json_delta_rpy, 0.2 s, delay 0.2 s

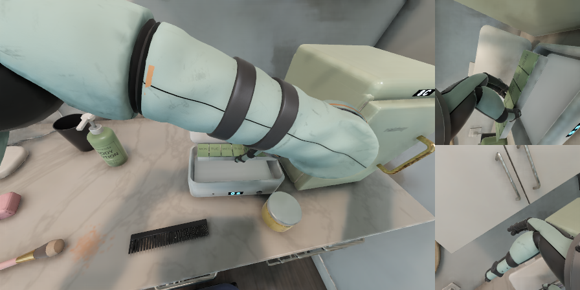R 472 -111 434, 56 78 -27, 80 -60 -6, 81, tips 13 -10 103, 18 89 104, 3 90 105. L 468 -124 122, 16 42 -90, -98 15 -10, 32, tips 13 -16 104, 18 -61 105, 3 -62 105. Camera 249 -19 387, 67 -16 -73, -18 -98 6

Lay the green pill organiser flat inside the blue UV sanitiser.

{"right": {"position": {"x": 0.3, "y": 0.1, "z": -0.1}}, "left": {"position": {"x": 0.6, "y": 0.3, "z": -4.4}, "rotation": {"roll": -0.1, "pitch": 0.2, "yaw": 0.5}, "grip": 0.22, "index": {"index_x": -0.6, "index_y": 1.1, "index_z": 0.0}, "middle": {"middle_x": 0.9, "middle_y": 0.9, "middle_z": 0.1}}}
